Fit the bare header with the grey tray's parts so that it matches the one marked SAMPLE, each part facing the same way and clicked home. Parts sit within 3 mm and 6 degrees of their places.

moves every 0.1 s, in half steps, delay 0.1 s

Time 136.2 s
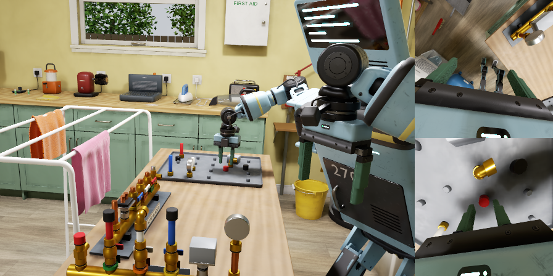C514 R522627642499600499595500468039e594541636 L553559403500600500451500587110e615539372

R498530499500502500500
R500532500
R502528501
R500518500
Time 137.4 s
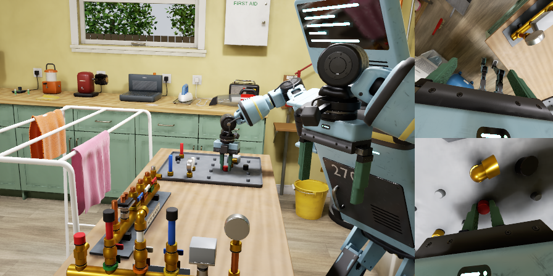C514 R522634642499600499595500467024e591543637 L553559403500600500451500587110e615539372

R500488500e508502499
R500478500e514500499
R500464500
R500456500
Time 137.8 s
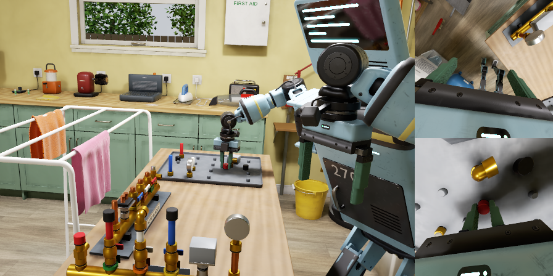C514 R522629642499600499595500467024e593542637 L553559403500600500451500587110e615539372

R500460500
R498472499
R498486499
hold
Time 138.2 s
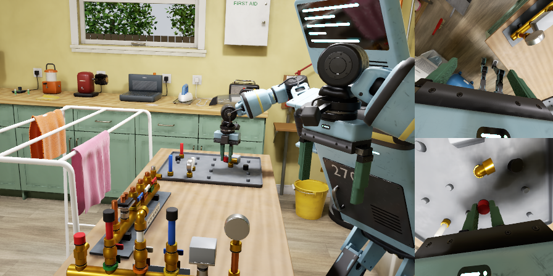C514 R522623642499600499595500467024e594540636 L553559403500600500451500587110e615539372

hold
R494482495
R485462484e501494498
R469454465e487494499
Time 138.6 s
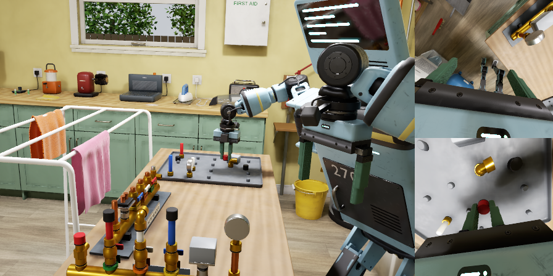C514 R521619640499600499595500467024e594539636 L553559403500600500451500587110e615539372

R453454445e467494501
R440460432e451498502
R434466426e441504501
R433472425e432510499
